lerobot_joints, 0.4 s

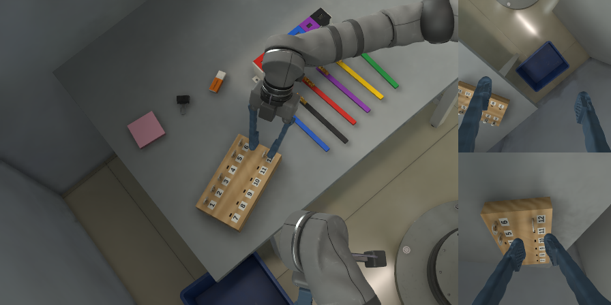R joints 48 30 -37 74 -143 95 108, 671 -195 847, 23 43 -87, -91 41 -4, 30. L joints 89 26 -78 88 133 -127 92, 568 105 1031, 0 0 -100, 24 97 0, 124. Camera 578 233 2011, 14 -33 -93, -99 -3 -14
{"right_j1.pos": 47.7, "right_j2.pos": 29.6, "right_j3.pos": -37.1, "right_j4.pos": 74.0, "right_j5.pos": -143.2, "right_j6.pos": 95.0, "right_j7.pos": 107.7, "right_grip.pos": 24, "left_j1.pos": 88.6, "left_j2.pos": 26.1, "left_j3.pos": -77.8, "left_j4.pos": 87.5, "left_j5.pos": 133.2, "left_j6.pos": -126.9, "left_j7.pos": 92.1, "left_grip.pos": 100}

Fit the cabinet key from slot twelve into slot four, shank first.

{"right_j1.pos": 46.8, "right_j2.pos": 29.2, "right_j3.pos": -36.1, "right_j4.pos": 73.9, "right_j5.pos": -144.0, "right_j6.pos": 94.4, "right_j7.pos": 112.3, "right_grip.pos": 24, "left_j1.pos": 88.6, "left_j2.pos": 26.2, "left_j3.pos": -77.8, "left_j4.pos": 87.5, "left_j5.pos": 133.2, "left_j6.pos": -126.9, "left_j7.pos": 92.1, "left_grip.pos": 100}
